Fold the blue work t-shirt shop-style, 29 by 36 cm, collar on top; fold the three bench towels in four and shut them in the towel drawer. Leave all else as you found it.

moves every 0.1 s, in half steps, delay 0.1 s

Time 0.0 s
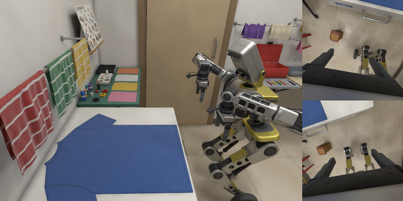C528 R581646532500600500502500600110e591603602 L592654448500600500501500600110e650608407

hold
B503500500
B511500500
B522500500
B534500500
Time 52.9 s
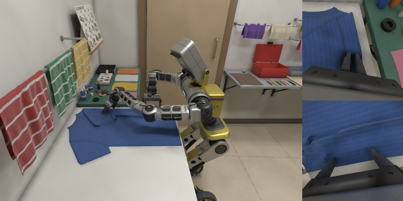C528 R504685548500597477400500497105e509648630 L419684545443580519531500595014e501648484

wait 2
R500498503501500498497 L502504501500500497503
R500488503498500499500 L503494500500500497505
R502476497 L504478498
R504466491497500500495 L505466493500500497504
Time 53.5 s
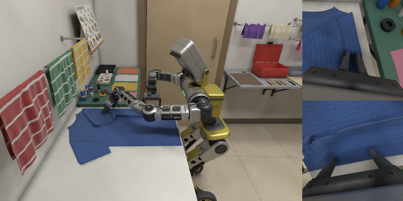C528 R504683548501597476400500497102e509647631 L420683545444581519531500595019e501648484

R505466486496500499500 L504464488500498497500
R505474482494500498492 L502470480500496497505e497478483
R511480466494500498500 L501476464500492497500
R517482448493500500492 L500478444500490497505
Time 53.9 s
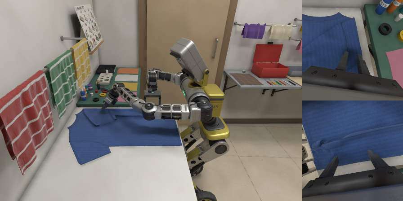C528 R506676543501596472400501497089e506644627 L420675540445582516528500596028e500643480

R521482432492500501500 L500478424500490497500
R525484420490500500492 L500480410498490496505
R529488410491500499500 L500482400498488496500
R530490406493500500492 L500486395499488494504
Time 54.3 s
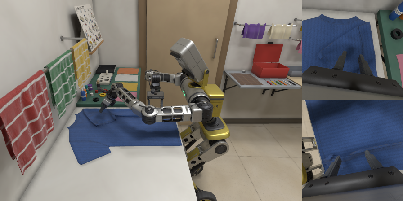C528 R510673529501594467400500497073e501643617 L420671524446583512522500598038e500642470

R532490405493498500500 L500488392501490496500e512492428
R532492410491500499494 L500492392500490497504
R529496417490500500500 L500494400498490496500
R526500425490500500497 L500498410498490496500
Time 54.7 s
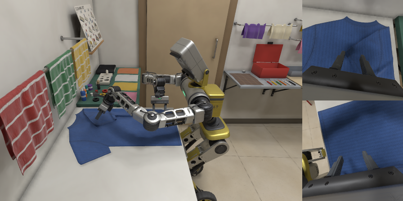C528 R517671509502593462400501497059e495641597 L420668501447585507514500599046e503641455

R527500431490500500500e497496442 L499500411500492497500
R528502432491500499497e501494440 L499502411501494496504
R528504432491500499500 L498504408499494494500
R527506434490500500496 L498506408498494496500
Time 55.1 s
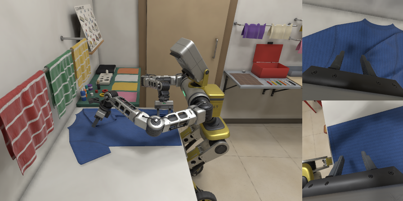C528 R523671493502590456400501497053e494640583 L420668481450586504508500600050e507642445

R528506436490500500500 L497508410500494497500
R527506438491500499497 L496508412501494496503
R525508440491500499500 L497508414501492496500
R526508442490500500497 L498508420500492497500
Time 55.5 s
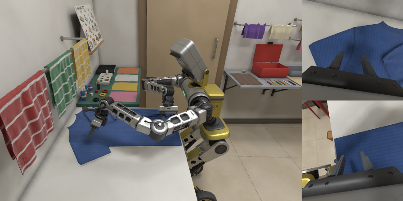C528 R529672479502587451400501497046e496641570 L419670462452588502504500600053e510643438

R524508448492500501500 L499510426498494496500
R521510453493500500497 L497512432498494496504
R516510460493500500500 L496512443500494497500e506492492
R513512465493500500500 L497512452500496497500
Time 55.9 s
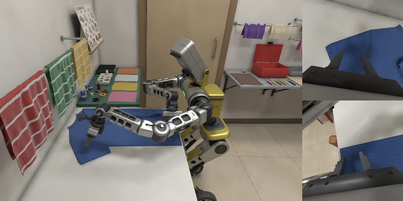C528 R534675468502584446400501497040e498643561 L419672446455589499499500600057e512642434

R511514471 L499516460
R508518474497500500500 L498524464
R506522477 L499528470
R507524480 L498530474
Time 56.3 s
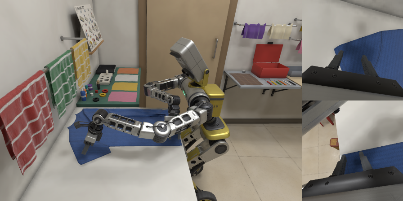C528 R536678462502582443400500497040e501645556 L418676437456590499497500600057e513642433

R505520486 L500526483
R503514492 L500520490
R500508497 L498510496
hold
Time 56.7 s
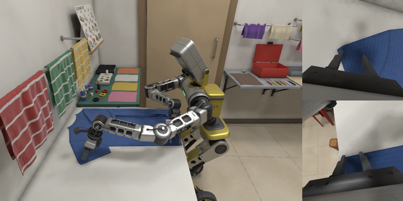C528 R537682459502582443400500497040e502647553 L418681434456590499497500600057e514645432

L500500500
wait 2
R502504501 L498504503502498501500
R500506503 L494510508
R500508503 L494512508
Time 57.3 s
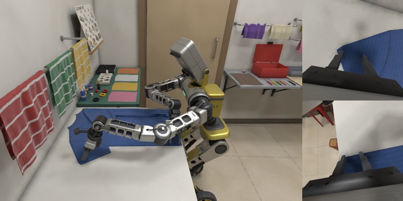C528 R537683459502582443400500497040e502647554 L418682435455589499497500600057e514645433

R500508500 L497510505499500502500
R500508500 L499510502
R500508500498500499497 L500510500
R500506500 L500510500
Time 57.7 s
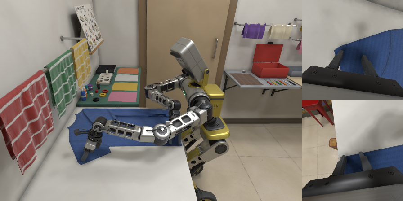C528 R537684459502582442400500497037e502648554 L417684436454589498497500600057e513646433

R500508500 L500510500
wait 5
R500510500 L500512500
R500510500503500500497 L500514500501500498494
L500514503
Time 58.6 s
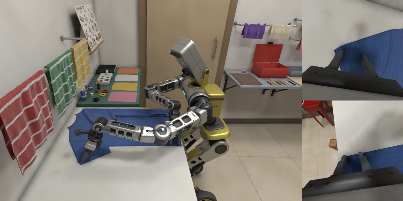C528 R537684459502581442400500497037e502649554 L417685436454589498497500600057e514647433

R497510500502500501497 L499516504500500497494
R494510501 L501516506
R493510500503500500497 L500514507501500498494
R493510500 L500514507
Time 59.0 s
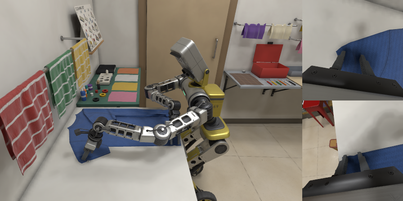C528 R537684459502581441400500497031e502649555 L417685436454589498497500600045e514647433

R493510500503500500496 L500516507500500497494
R493510500 L500516510
R493510500502502501497 L500514510502500497494
R493510500 L501514508
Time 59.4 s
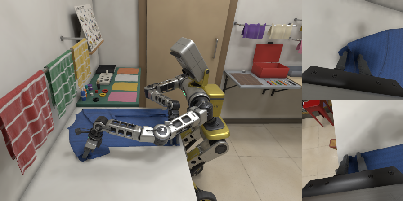C528 R536684459503581442400501496025e502649555 L417685438453588498496500600033e513647433

R493510500503500502496 L500514507500500497494
R490510500 L501516508
R490510500503500500496 L500514510501500498494
L500514507
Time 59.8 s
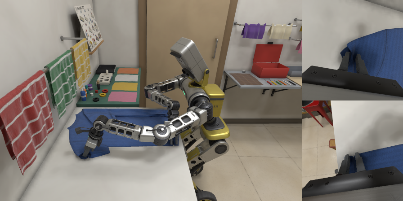C528 R535684459502581442400500496018e502649555 L417685439454589498496500600021e513647434

R493510500502500501493 L500514507500500497493
R488510499502502501493 L500514510500500497493
R487510501503502500495 L499516512501500498495
R490510500
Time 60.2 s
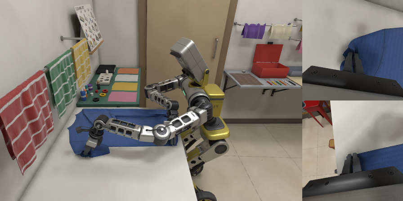C528 R534684459502581442400500497004e501649556 L417685441453588498496500600006e513647434

L501516506501502496500
hold
hold
hold
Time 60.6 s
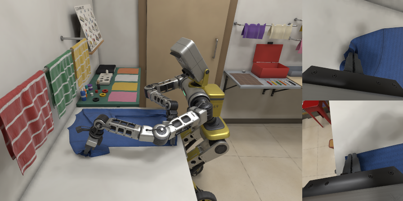C528 R533684459503581442400501497002e501649556 L417685442454589498496500600004e513647434

hold
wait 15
R497504500 L500504500501500498500
R499494502502500501500 L500490503500500500500
R499482502 L499470504500500503500
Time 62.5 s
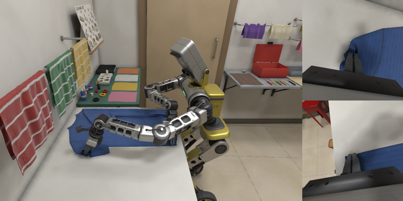C528 R533684459502582442400501497002e501649556 L417684442454589499496500600003e513647434

R502470504 L498450506499502504500
R503470507 L500446507499502504500
R501468508499500502500 L499448509501500506500
R500470510 L500452514501500506500e503478495
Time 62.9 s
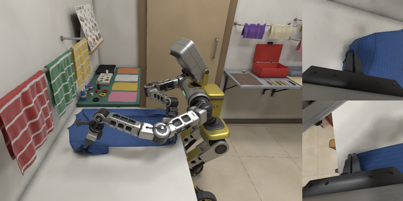C528 R533678461501582442400500497002e501645556 L417673443451587499497500600003e513643434

R500472514497500500500 L498452523500500507500
R499474519 L500454532498500506500
R501476520 L499460536498500506500
R499480519498500499500 L497466535498500506500
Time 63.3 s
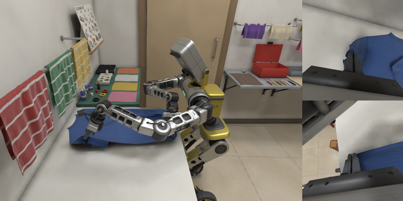C528 R533671464501581441400499497002e499643559 L416663449447584498497500600003e512639434

R499482522 L500468539
R499482526497498500500 L499468543498500503500
R499482526 L498470545497500505500
R499484526e492490521 L497476547
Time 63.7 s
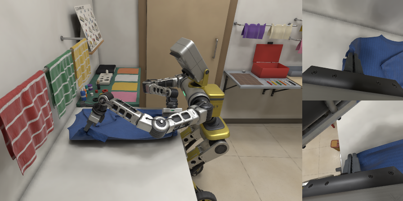C528 R533668469502580440400499496002e498643562 L416657457444583497497501600003e511637436

R499488529498500499500e493492524 L498480548498500503500
R499492529 L500482549498500503500
R499492529497500500500 L499486550e491484520
R500494532 L496490554497502500500e489486526
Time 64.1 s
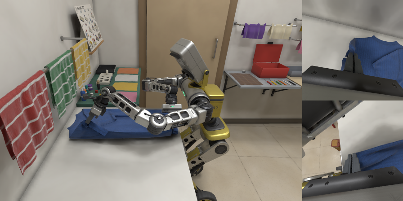C528 R532665475502579439400500496002e496641568 L416653468442582496497503600003e508636441

R500496532498500499500 L498492552e485490531
R498498530498500499500 L498496552497500500500
R497498532 L498496555
R499500533 L499500558497500500500
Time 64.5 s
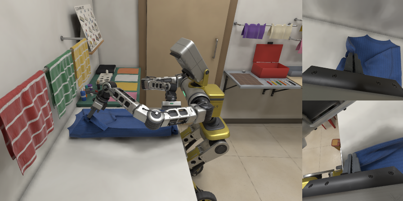C528 R532664481502578437400499496002e495642574 L415651479442581494497505600003e506633447

R501502530498500499500 L499504550
R500504532 L498508552497500500500
R497508535497500500500 L497514559496500499500
R498508530 L498516555496500499500
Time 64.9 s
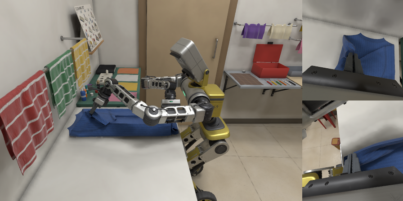C528 R532665488502577437400500497002e494643580 L415652491442581493497506600003e503633454

R499512529498500499500 L500518549
R500512527 L499520543498500499500
R499514526497500500500 L497526542
R499518526 L499530543497500500500
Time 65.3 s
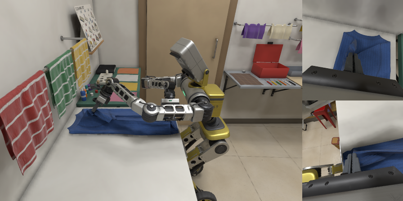C528 R532667495502576435400500497002e494646588 L415657501443581491497508600003e501634463

R500520524 L500532539
R500516517 L498528530497500500500
R499512512498500499500 L499522522
R500508507 L502512511
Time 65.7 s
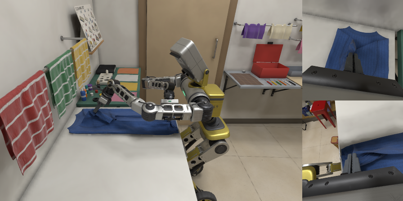C528 R532671499502575434400500497002e495649594 L415663509442581490497510599003e500636469

hold
hold
L498500499
Le501494498
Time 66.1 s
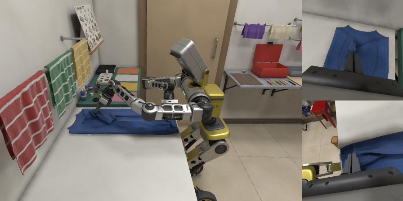C528 R532672500502575434400500497002e495651596 L415664509442581490497510599003e500637470

hold
hold
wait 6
R500502503 L500504503
R499508504 L500510507497500500500
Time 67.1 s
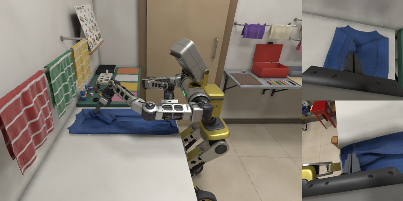C528 R532672500502575434400500497002e495651596 L415664509442581490497510599003e500636470

R500512507499500502500 L499518512
R501514508 L499522512497500500500
R501516508 L499524512497500500500
R500516510498500499500 L501524513497502500500
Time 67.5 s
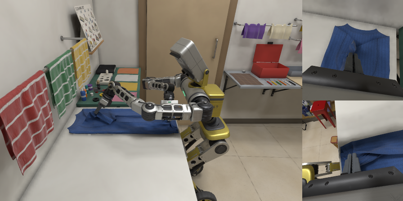C528 R532674501501575434400499497002e496652598 L415667511442581489497512599003e500638471

R501516508 L499524512497502500500
R500516507 L500524510497500500500
R500516507 L500524507
R501516506 L500526507
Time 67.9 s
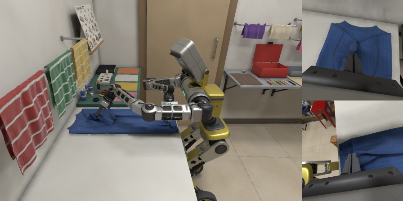C528 R532678503502574433400499497002e498656601 L415673514442580487497514599003e500641474

R501514506 L500526507
R501514506 L500526507
R502512504 L499520504
R503508502 L500516503
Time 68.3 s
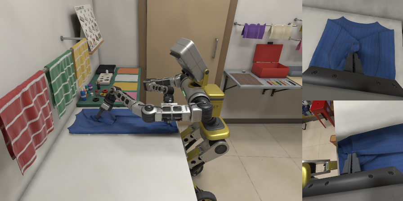C528 R532680504502574433400499497002e498657603 L414678515442580487497514599003e500643475

R502504501
hold
hold
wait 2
R506500502500500500510 L499500502500500500510
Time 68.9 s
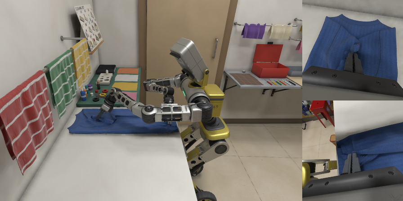C528 R532682504502574433400500497002e499658603 L415680516442580487497514599003e500644475

R510500502500500500526 L499498504500500500523
R512500504 L499492509
R512496504 L499486509503500500500
R509484504 L501478508510500500500
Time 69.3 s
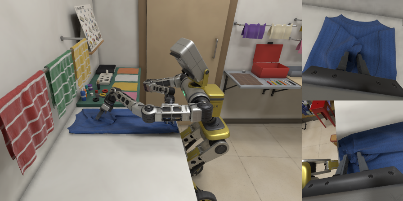C528 R534682505502574433400500497028e498658603 L414679517442580487497514599026e500644476

R504474505 L502468504516500499500
R499472504 L502464504516500499500
R500474503501498498500 L502468501514500498500
R500480497 L504474488e502484477
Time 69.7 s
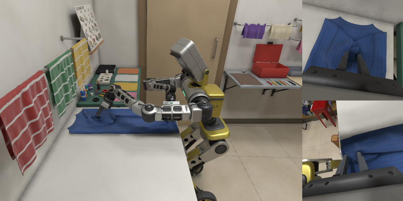C528 R535676506502574433400500497028e497654602 L415672518443582496497503600026e500641474

R499486492503500500500 L507482473504500498496
R499490487 L509486460502500497500
R500492483504500501497 L508490450501500496495
R498494482 L509492445
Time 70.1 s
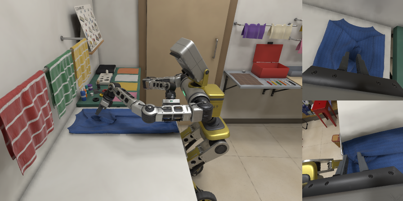C528 R535673504503576434400500496028e496652597 L416668511444583498497500600020e500640466

R498496482503500500500 L508496447500500497500
R498500482503500500500 L505502452501500496500
R500504483504500501500 L505510455500500493495
R498506482 L507516456
